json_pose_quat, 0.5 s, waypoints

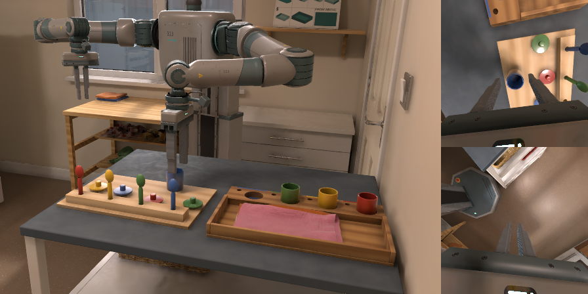R 416 -265 188, 1 0 -100, 87 -49 0, 16. L 579 344 90, 0 0 -100, 96 29 0, 74. Base. Camera 1456 1061 505, -80 -52 -30, -55 83 3
{"right": {"position": [0.416, -0.265, 0.188], "rotation": [0.001, 0.862, 0.507, 0.003], "gripper": 0.016}, "left": {"position": [0.579, 0.344, 0.090], "rotation": [0.001, 0.598, 0.802, -0.001], "gripper": 0.074}, "base": [0.000, 0.000, 0.000]}

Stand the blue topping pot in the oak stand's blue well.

{"right": {"rotation": [0.000, 0.862, 0.507, 0.003]}, "left": {"position": [0.582, 0.334, 0.051], "rotation": [0.002, 0.598, 0.802, -0.002]}, "base": [0.000, 0.000, -0.001]}
